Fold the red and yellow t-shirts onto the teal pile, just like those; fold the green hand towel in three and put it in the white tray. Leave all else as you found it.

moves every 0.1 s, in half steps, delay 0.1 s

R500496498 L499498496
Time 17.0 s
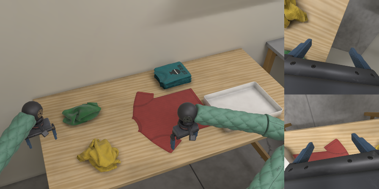C543 R549805486500600500410500456110e672769463 L380802488500600500410500455110e346764367

B501498500
L500498498 B502493499
R500498498 B504487499
B506481498
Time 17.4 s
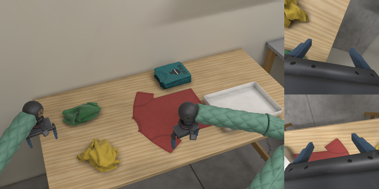C543 R551805488500600500410500456110e674769465 L382803490500600500410500456110e348764369

B509474497
B511467496
B513461496
B514456495
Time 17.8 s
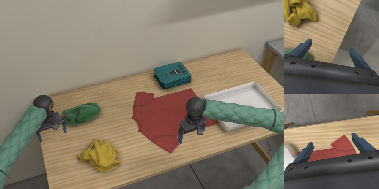C543 R563805498500600500410500457110e685769473 L394803501500600500410500457110e359764381

B515450494
B517445494
B519442494
B519440493
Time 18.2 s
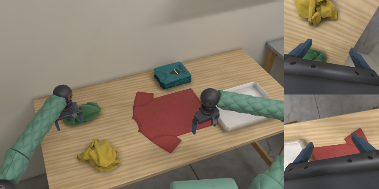C543 R583805513500600500409500458110e705769487 L414802520500600500409500458110e377764400

B519438492
B520436492
B521435493
B522433493
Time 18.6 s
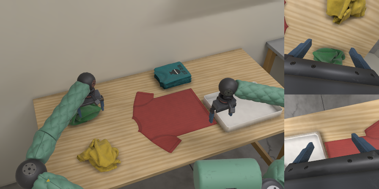C543 R608805532500600500408500460110e729769503 L439802542500600500408500460110e399764423

B521436493
B521435492
R499496496 B520437493
B519440493
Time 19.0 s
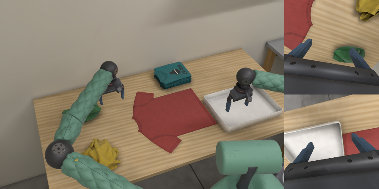C543 R636805553500600500407500462110e753769518 L468803566500600500407500462110e421764446

B518443493
B516448494
B515452495
B514456495
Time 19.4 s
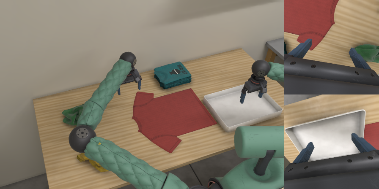C543 R654805565500600500407500464110e774769531 L486802581500600500407500464110e441764464

B512462496
B510469497
B508475497
B506481497
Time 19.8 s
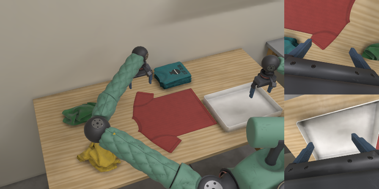C543 R667805574500600500406500465110e786769539 L499803592500600500406500465110e453764475

B504488499
hold
hold
hold
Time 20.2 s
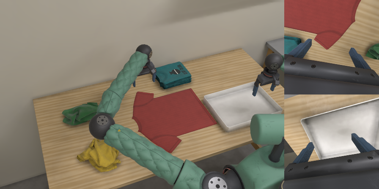C543 R670805576500600500406500465110e789769540 L502803594500600500406500465110e455764477

hold
hold
R482498494500494500460 L510498479500506500460
R458496487500486500460 L517498457500514500460
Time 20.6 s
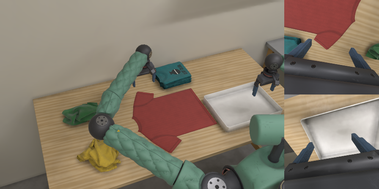C543 R669805575500600500407500464110e789769541 L503803593500600500406500466107e455764477

R430496480500476500460 L526500431500524500460
R413498476500468500460e430462562 L536502414500532500460e479508460
R409500475500464500464e424460564 L540502409500534500465e478508458
R410500475500464500500e420464563 L544504411500536498500e481510459
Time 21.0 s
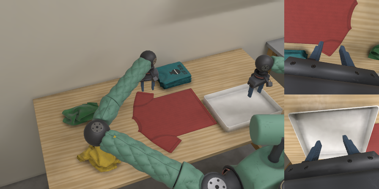C543 R652805571500600500417500445041e776761552 L510803577499600500401499486034e450766467

R415502476500464500500e419470559 L542506413500536498500e482514463
R420502479500466502500e422476554 L539510418500534498500e486512466
R420502479500464502500e421480552 L539510418500536500500
R426504479500464502500e422486548 L536512422498536500500
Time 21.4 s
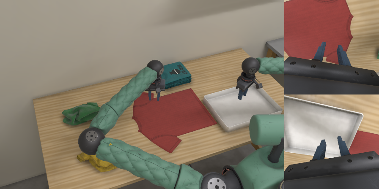C543 R635806567500600500434500425034e760755563 L518806560500600501401500513034e446767457

R430506480500464500500e426490545 L535514427498536500500
R433506482500464500500e425494543 L536516429500536498500
R438508481500464500500e430496538 L534518431500536498500
R443508484500464502500e435500533 L531520436498536500500
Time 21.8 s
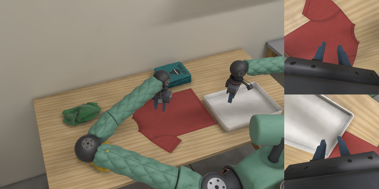C543 R620808563501600499456500410034e746753571 L525810545500600501408500538034e443770450

R448508485500464502500 L530522440498536500500
R452512486500466502500 L529522445500536500500
R458514487500466500500 L528524449500534498500
R461512488500464500500 L526524451500534498500
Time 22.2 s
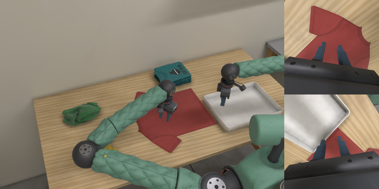C543 R609811561500600500481500402034e734753577 L531815533500600500421500561034e441773446

R465514489500464502500 L523526454500536500500
R469516490500464502500e461512517 L522526458500536500500
R476518491500464500500 L522528460500536500500
R479518490500466500500 L520530463500534500500
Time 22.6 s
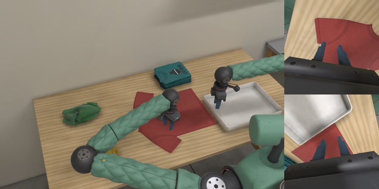C543 R602815559500600500508500400034e726755580 L535822524500600501440500580034e440777442

R484524491500466502500 L519534465498534500500
R487536495500468502500 L520540469498532500500e498514500
R491560496500478500500 L517548474500522500500
R493584495500486500500e477546517 L513556477500514500500
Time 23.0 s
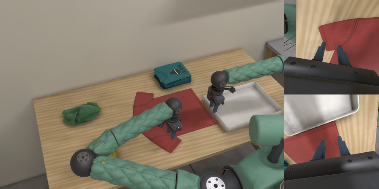C543 R598823558500600500529500404034e722760583 L539831517500600500459500591034e439780441

R497586495500490500500e485546516 L511552483500510500500
R500572498e488544513 L508542490500506500500
R502554498500496502500e490534508 L507530492500504500500
R502540498500496502500 L507522492
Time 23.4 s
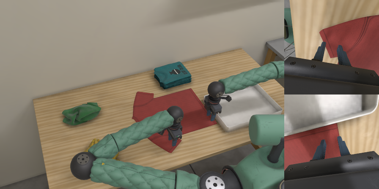C543 R598841557500600500535500406034e719768585 L540842515500600500464500593034e439785440

R502516500 L503508497
R502502500
hold
hold
hold
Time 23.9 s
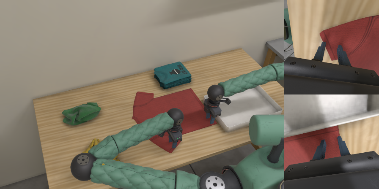C543 R598842557500600500535500407034e719770586 L540843514500600500464500593034e439786440

L503498497500502500500
R504496499 L506496499
L504494499
R503496497
hold
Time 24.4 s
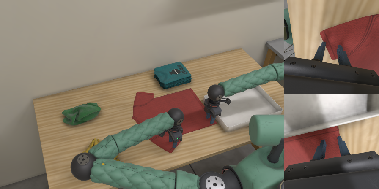C543 R598842557500600500535500406034e719770586 L540842514500600500465500594034e439786441

hold
hold
R502500500 L504498499
R502502500 L504500499
R502502500 L502502500
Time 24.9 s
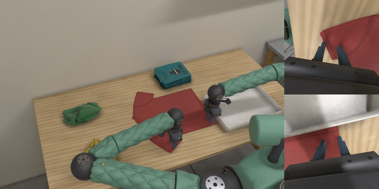C543 R598843557500600500535500406034e719770586 L541843514500600500465500594034e439786441

R502502500 L502502500
R502504500 L502502498
R503504497 L502502498
R503504497 L502504500
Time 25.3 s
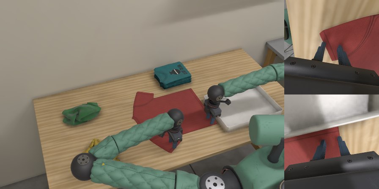C543 R598844557500600500535500406034e719770586 L540844514500600500465500594034e439786441

R502502500
R502504500 L502502500
L502502500
R502502498 L502502498
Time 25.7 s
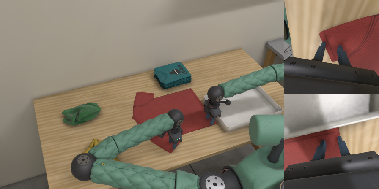C543 R598845557500600500535500406034e719771586 L540845515500600500465500594034e439787441

R502502498 L503502497
R502502500
hold
hold
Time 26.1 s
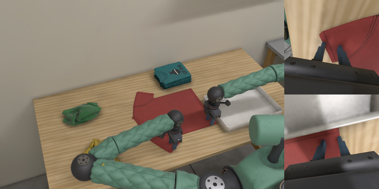C543 R598846557500600500535500406034e719772586 L541845514500600500465500594034e439787441

hold
R502498498 L502498500
R502500498 L502500500
R504502499 L502502500
R504504499 L502502500
R502504500 L502502500
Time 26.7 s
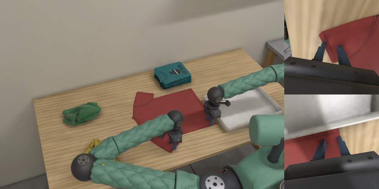C543 R598847557500600500535500406034e719772586 L541846514500600500465500594034e439788441

R502504498 L502502500
L502502500
hold
hold
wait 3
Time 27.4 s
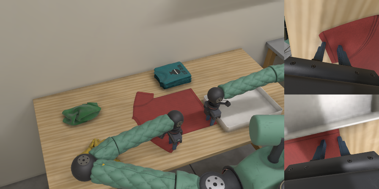C543 R598847557499600500535500406034e719772586 L541846514500600500465500594034e439788441

R502502500500500498490 L502502500500500502490
R500502502500500498490 L500502502500500502490
R499502504500500500490 L499502504500500500490
R499502504498500500490 L499500506502500500490
R499502506498500500490 L501502506502500500490
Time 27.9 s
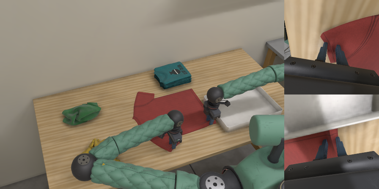C543 R598847558500600500535500406016e719772586 L540846515500600500465500594024e439788441

R501502506500500500493 L501502504500500500490
R501504506500500500493 L499500504500500500490
R499502504 L499502504500500502493
R499502506 L501502504500500502495
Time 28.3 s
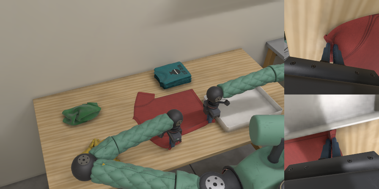C543 R597847559500600500535500406005e719772586 L540846516500600500465500594006e439788442

R499502506 L501500506
R501502504 L501502504
R500502502 L500502502
hold
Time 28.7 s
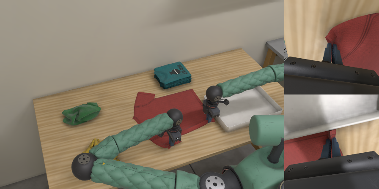C543 R597847560500600500535500406005e718773586 L539846517500600500465500594004e439788442

L502502500500500500490
hold
hold
R502496500498500500500 L502486502498498498500
